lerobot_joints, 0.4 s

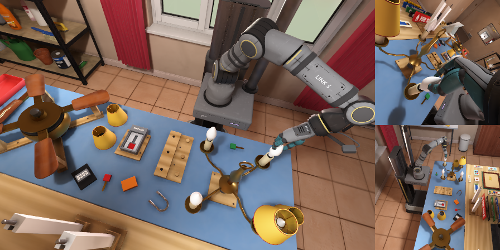R joints -15 26 47 86 -44 104 138, 371 234 1015, 1 0 -100, 28 -96 0, 11, tips 14 24 104, 13 56 105, 6 38 53. Torso joints 498. Base. Camera 704 -23 1511, -54 -10 -83, -27 96 6
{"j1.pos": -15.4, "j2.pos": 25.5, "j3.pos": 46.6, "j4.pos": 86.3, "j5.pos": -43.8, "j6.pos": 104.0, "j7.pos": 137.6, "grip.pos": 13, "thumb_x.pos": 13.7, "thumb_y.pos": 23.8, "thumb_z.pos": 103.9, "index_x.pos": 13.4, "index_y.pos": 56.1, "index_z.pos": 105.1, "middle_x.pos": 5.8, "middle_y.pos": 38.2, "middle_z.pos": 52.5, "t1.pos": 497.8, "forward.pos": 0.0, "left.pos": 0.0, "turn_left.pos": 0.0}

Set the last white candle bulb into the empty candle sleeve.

{"j1.pos": -6.4, "j2.pos": 12.1, "j3.pos": 51.5, "j4.pos": 101.4, "j5.pos": -44.9, "j6.pos": 84.5, "j7.pos": 114.3, "grip.pos": 17, "thumb_x.pos": 13.3, "thumb_y.pos": 21.1, "thumb_z.pos": 104.1, "index_x.pos": 13.2, "index_y.pos": 58.5, "index_z.pos": 105.2, "middle_x.pos": 5.8, "middle_y.pos": 38.2, "middle_z.pos": 52.4, "t1.pos": 497.7, "forward.pos": 0.0, "left.pos": 0.0, "turn_left.pos": 0.0}
